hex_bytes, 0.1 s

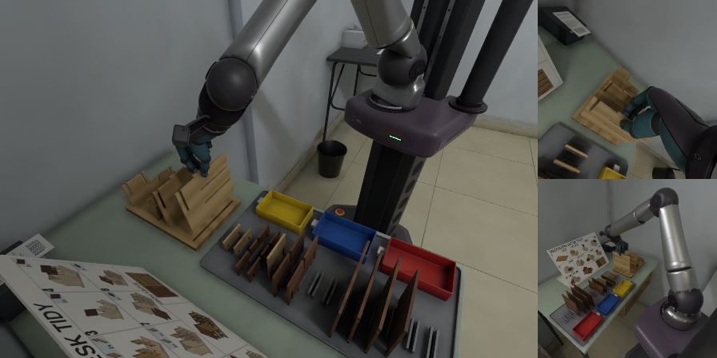R -167 363 451, 2 100 4, -87 0 48, 0, tips 16 40 124, 21 56 125, 4 55 124, -10 40 66, -21 39 60. Base. Camera 558, -3 66 75, 100 5 0

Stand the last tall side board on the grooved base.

808804872800800800FFF800800800800800800800800800800800800800800800800800800
